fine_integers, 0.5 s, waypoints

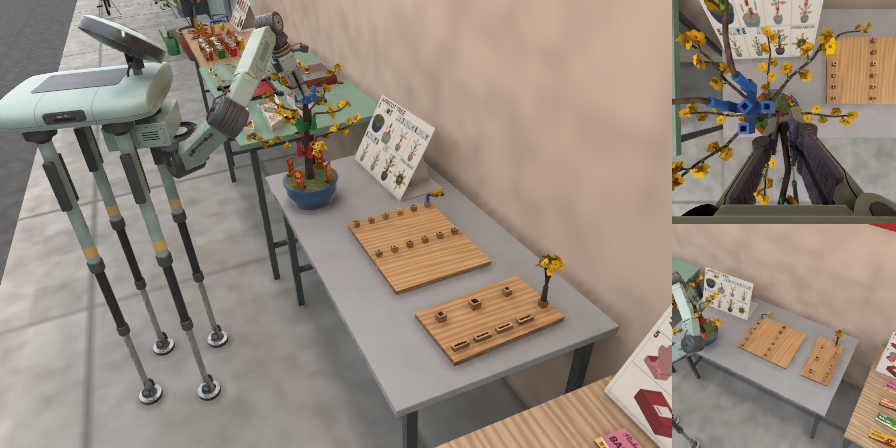R 646 102 454, 30 9 -95, 28 -96 -1, 12. Base. Camera 702 -1654 1070, 1 83 -56, 99 -7 -8
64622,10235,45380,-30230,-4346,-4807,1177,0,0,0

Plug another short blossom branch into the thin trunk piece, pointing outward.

62153,15820,47833,-30139,-4088,-5131,0,12,-9,0
